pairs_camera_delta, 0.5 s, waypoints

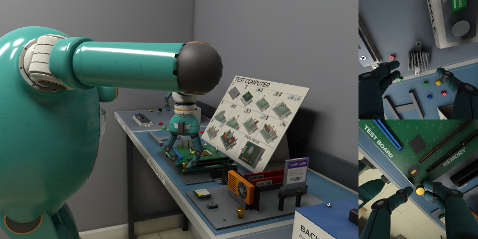R 13 127 892, -2 98 22, 96 7 -26, 21, tips 0 -20 146, 12 18 147, -12 18 146. L -6 -58 1481, -3 97 24, 100 3 2, 75, tips 0 47 145, 12 -46 146, -12 -46 147. Base. Camera 1223, 2 -97 -23

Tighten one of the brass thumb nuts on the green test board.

R: position x=+1 y=+0 z=-2 rotation rx=+1.0 ry=-58.7 rz=-13.0 grip=+1 thumb thumb_x=+0 thumb_y=+0 thumb_z=+0 index index_x=+0 index_y=+0 index_z=+0 middle middle_x=+0 middle_y=+0 middle_z=+0 | L: position x=+0 y=+0 z=+0 grip=+1 thumb thumb_x=+0 thumb_y=+0 thumb_z=+0 index index_x=+0 index_y=+1 index_z=+0 middle middle_x=+0 middle_y=+0 middle_z=+0 | base forward=+0 left=+0 turn_left=+0.0
